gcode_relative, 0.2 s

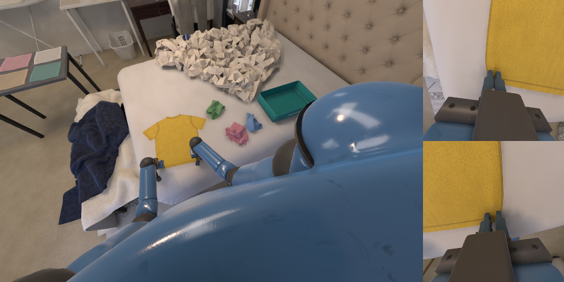R 455 -118 12, 0 0 -100, -22 -98 0, 13. L 517 145 10, 26 -6 -96, -23 -97 0, 6. Base. Camera 86 -30 942, 42 -21 -88, -45 -89 0

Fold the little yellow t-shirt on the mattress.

T1 G91 G1 X-0.2 Y2.0 Z0.0 A0.1 B0.2 C0.0 S9.1
T2 G91 G1 X0.0 Y-0.4 Z0.0 A0.0 B0.1 C0.0 S5.4
